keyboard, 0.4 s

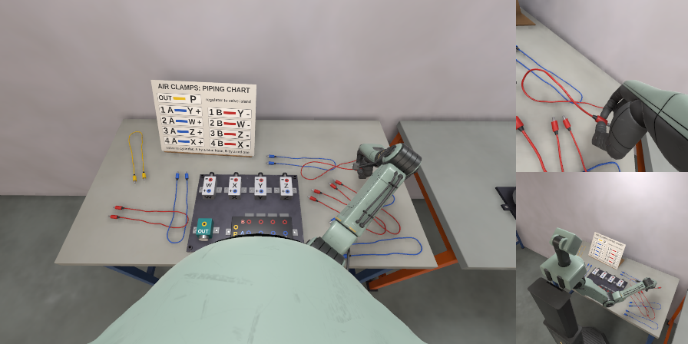R 382 715 491, 5 100 1, 11 -1 99, 1, tips 24 41 129, 25 68 130, 8 54 76, -14 52 67. Base. Head 0 56. Camera 822, 0 83 56, 100 0 0

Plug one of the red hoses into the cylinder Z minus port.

> d46 f64 w7 k1 q1 j2 x1
